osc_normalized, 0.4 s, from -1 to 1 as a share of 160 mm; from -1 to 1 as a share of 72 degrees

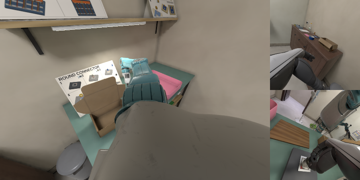R 183 -678 84, 0 0 -100, -24 97 0, 18, tips 15 30 124, 24 63 125, 6 64 125. L 415 194 145, 37 -77 -52, -86 -50 11, 96, tips 15 12 123, 21 -106 124, 4 -106 125. Base. Head -86 39. Camera 86 -85 564, 6 -77 -63, -100 -8 0

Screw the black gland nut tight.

[-0.002, 0.005, -0.005, -0.001, -0.002, -0.342, 0.93, -0.001, -0.013, 0.007, 0.000, 0.000, 0.000, 0.002, 0.007, 0.000, 0.000, 0.000, 0.000, 0.000, 0.000, 0.000, -1.00, 0.000, 0.000, 0.000, 0.000, 0.000, 0.000, 0.000, 0.000, 0.000, 0.000, 0.000, 0.000, 0.000, 0.000]
